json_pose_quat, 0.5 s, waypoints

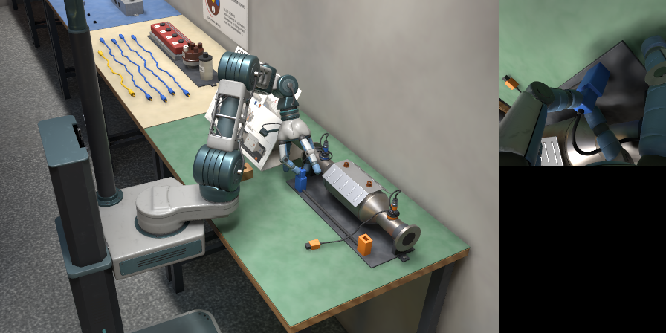R 525 45 83, 1 -50 -87, 100 8 -3, 11, tips 0 -13 155, 98 0 155, 0 17 157, -98 0 156. Base. Camera -210 -1246 1118, 33 75 -57, 92 -40 0
{"arm": {"position": [0.525, 0.045, 0.083], "rotation": [0.181, 0.653, 0.711, -0.187], "gripper": 0.011, "thumb": [0.000, -0.013, 0.155], "index": [0.098, 0.000, 0.155], "middle": [0.000, 0.017, 0.157], "ring": [-0.098, 0.000, 0.156]}, "base": [0.000, 0.000, 0.000]}

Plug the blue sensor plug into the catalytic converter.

{"arm": {"position": [0.525, 0.045, 0.084], "rotation": [0.180, 0.653, 0.711, -0.188], "gripper": 0.036, "thumb": [0.000, -0.027, 0.157], "index": [0.124, 0.000, 0.139], "middle": [0.000, 0.028, 0.158], "ring": [-0.124, 0.000, 0.138]}, "base": [0.000, 0.000, -0.001]}
